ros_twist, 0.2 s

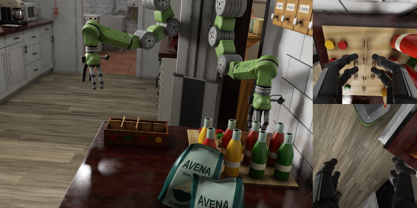R 418 -350 165, 0 0 -100, 49 87 0, 126, tips 18 -74 147, 18 74 147, -18 74 147, -18 -74 147. L 358 447 105, -1 0 -100, 90 44 -1, 32, tips 19 24 147, 18 -24 146, -18 -24 147, -18 24 146. Base. Camera 1609 632 604, -84 -43 -33, -48 88 6

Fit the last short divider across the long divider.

right_twist: {linear: {x: 0.000, y: 0.000, z: 0.000}, angular: {x: 0.00, y: 0.00, z: 0.00}}
right_gripper: {position: 0.126}
right_thumb: {thumb_x: 0.000, thumb_y: 0.000, thumb_z: 0.000}
right_index: {index_x: 0.000, index_y: 0.000, index_z: 0.000}
right_middle: {middle_x: 0.000, middle_y: 0.000, middle_z: 0.000}
right_ring: {ring_x: 0.000, ring_y: 0.000, ring_z: 0.000}
left_twist: {linear: {x: 0.004, y: 0.001, z: -0.019}, angular: {x: 0.04, y: -0.04, z: 0.00}}
left_gripper: {position: 0.029}
left_thumb: {thumb_x: 0.000, thumb_y: -0.018, thumb_z: 0.001}
left_index: {index_x: 0.000, index_y: 0.007, index_z: 0.001}
left_middle: {middle_x: 0.000, middle_y: 0.016, middle_z: 0.000}
left_ring: {ring_x: 0.000, ring_y: -0.011, ring_z: 0.000}
cmd_vel: {linear: {x: 0.000, y: 0.000}, angular: {z: 0.00}}
